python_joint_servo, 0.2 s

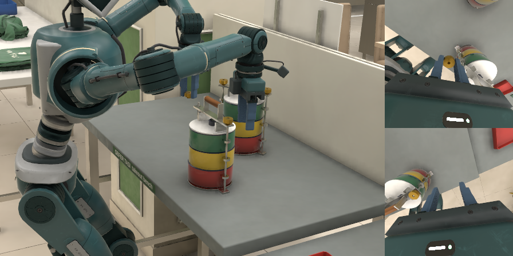R joints 124 56 -112 98 -71 95 33, 452 -302 1072, -1 -1 -100, 12 -99 1, 50. L joints 124 17 -105 109 -60 77 132, 351 10 1052, 0 0 -100, 74 -67 0, 26. Torso joints 378. Base. Camera 101 -1680 1584, 14 92 -35, 99 -14 3
right.servo_j([2.170, 0.976, -1.962, 1.715, -1.234, 1.651, 0.568])
right.gripper.move(0.050)
left.servo_j([2.164, 0.299, -1.830, 1.900, -1.041, 1.343, 2.302])
left.gripper.move(0.026)
torso.move(0.378)
base.move(0.000, 0.000, 0.000)

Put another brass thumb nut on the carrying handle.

left.servo_j([2.205, 0.219, -1.810, 1.773, -0.970, 1.385, 2.421])
left.gripper.move(0.000)
